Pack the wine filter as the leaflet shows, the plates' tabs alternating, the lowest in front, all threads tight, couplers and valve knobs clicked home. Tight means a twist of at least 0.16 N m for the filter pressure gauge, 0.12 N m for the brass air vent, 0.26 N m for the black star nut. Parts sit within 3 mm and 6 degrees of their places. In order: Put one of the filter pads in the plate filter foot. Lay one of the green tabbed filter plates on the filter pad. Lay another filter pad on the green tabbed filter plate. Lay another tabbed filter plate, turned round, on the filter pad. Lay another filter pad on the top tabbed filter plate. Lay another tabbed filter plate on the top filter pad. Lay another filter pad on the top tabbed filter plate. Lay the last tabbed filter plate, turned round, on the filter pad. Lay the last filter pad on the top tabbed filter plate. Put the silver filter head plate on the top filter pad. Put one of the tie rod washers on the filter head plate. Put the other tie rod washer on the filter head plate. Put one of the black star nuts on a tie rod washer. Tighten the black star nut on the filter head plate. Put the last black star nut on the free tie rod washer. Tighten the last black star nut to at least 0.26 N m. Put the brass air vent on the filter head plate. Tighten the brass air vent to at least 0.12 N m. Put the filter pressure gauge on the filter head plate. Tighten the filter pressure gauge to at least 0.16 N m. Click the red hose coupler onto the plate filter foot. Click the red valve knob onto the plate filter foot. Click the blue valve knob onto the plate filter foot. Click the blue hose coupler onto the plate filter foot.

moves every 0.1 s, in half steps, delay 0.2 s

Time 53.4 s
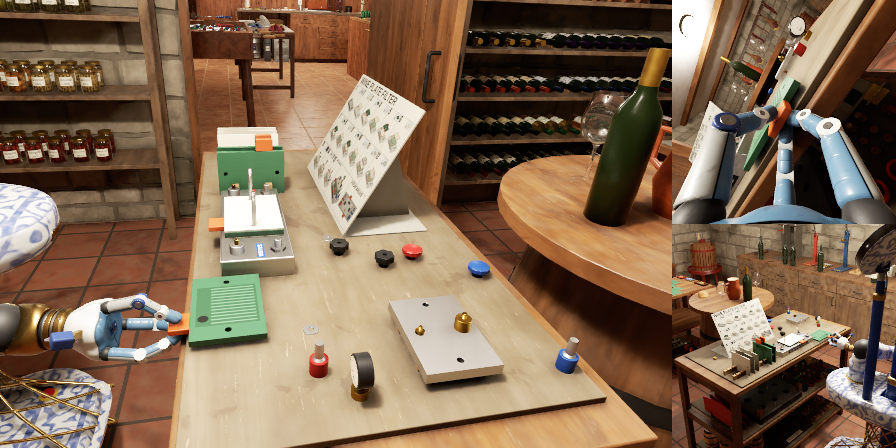C527 R442616382600497502503600500009t500483646i506507646m492507644e303594371

R490500500t500501500i503501500m499500501e493488498
R473500500t500502500e482470493
R460500500e471468494
R456500500t500501501i505502501m498500502
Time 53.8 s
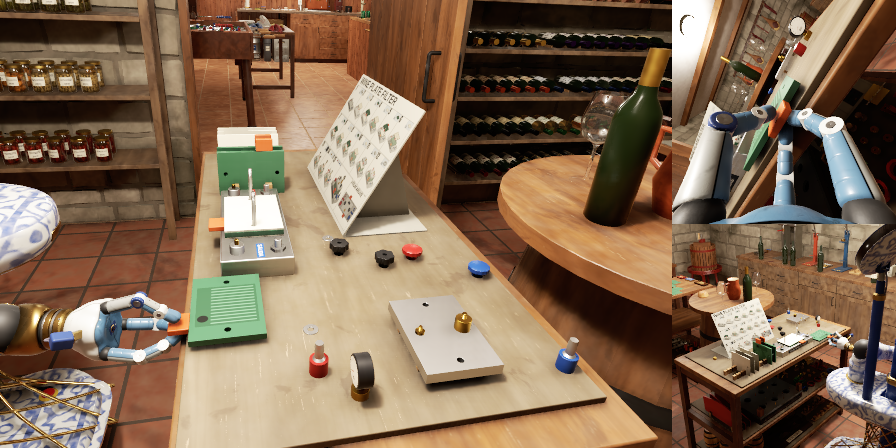C527 R442617382600497502503600500011t500481645i507508645m491508643e302593371

R464500499t500499501i506501501m497501502
R481500501i506501501m496501502
R496500501m496501501
Ri502500500
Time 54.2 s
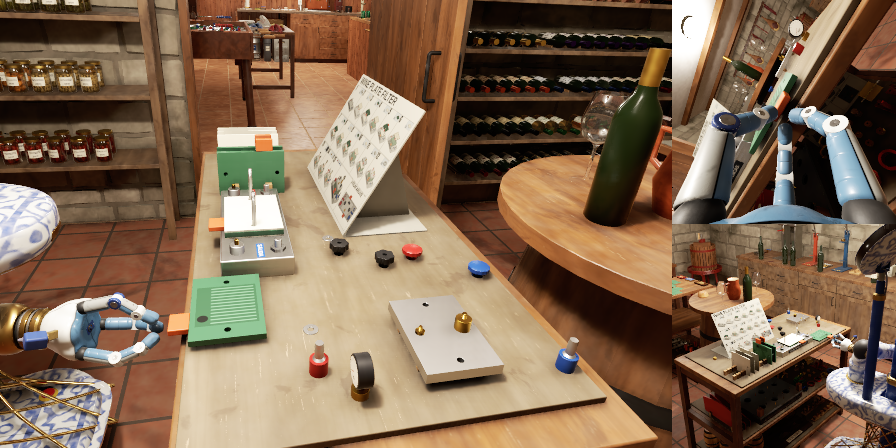C527 R433617382600497502503600500015t500483646i512509646m488508645e296588370

hold
R496500501501500502500t500494500i505502500m494503500
R487500500502502503500t500489500i510505500m490505500
R486496501508508511500t500484500i514508500m486508500
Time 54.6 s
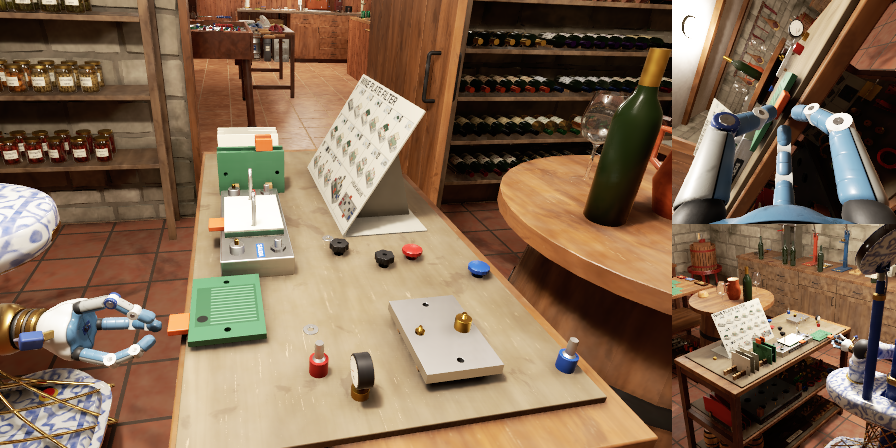C527 R432617382600497502503600500020t500482646i515510646m485509646e295588370

R492490503518516521500t500483500i516509500m484509500
R503484508527524533500t500482500i517509500m483510500
R510480510532532543500t500482500i517509500m483510500
R511482514530532547500t500482500i517510500m483510500e630272504
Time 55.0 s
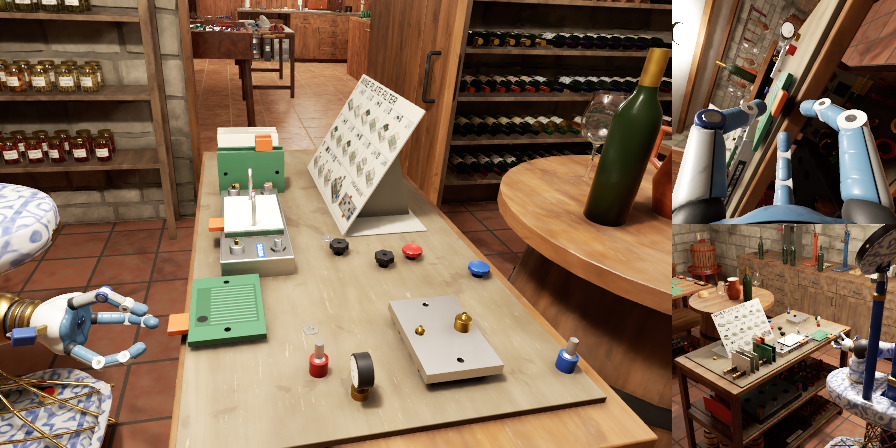C527 R430616382600505496496600507049t500466647i528516647m472516646e295581369

R510488517522524541500t500482500i517510500m483509500e660254551
R511488512517518530500t500482500i516510500m484509500e685254612
R513482508512518523500t500483500i516509500m484509500e688282667
R515472504513518520500t500484500i516509500m484509500e662332696
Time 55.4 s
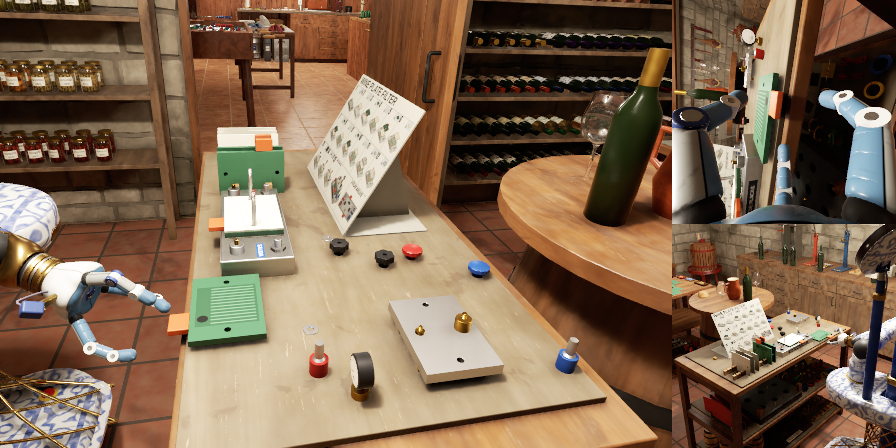C527 R431614384592535482471591529095t500444647i548528647m452528647e318539370

R517468503514518522500t500488501i513508500m487508500e621380697
R524464505516520525500e583416683
R530462507517524530500t500495500m497502500e547442654
R532464509519526533500t500497499e520460615
